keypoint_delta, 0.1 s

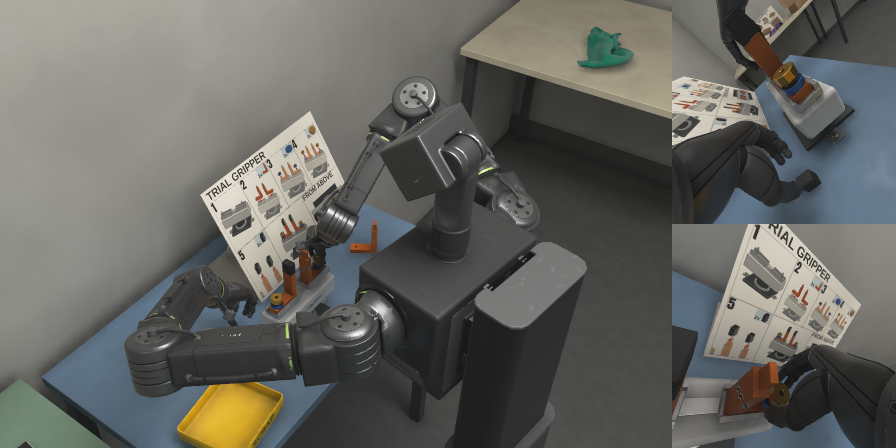R -48 1130 1207, 0 100 -1, -33 1 95, 30, tips 13 18 104, 20 61 105, 5 60 105, -8 34 51, -18 33 46. L -217 1209 1098, 0 100 0, -58 0 -81, 28, tips 12 -19 104, 20 -60 105, 6 -59 105, -8 -34 55, -18 -33 49. Base. Camera 2035, 0 65 76, 100 1 0

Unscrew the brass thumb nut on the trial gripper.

R500498498491500497507499510t500500500i500500500m500500500r500500504l500500500 L500500499502500505497500498t500500500i500500500m500500500r500500500l500500499 B500500500
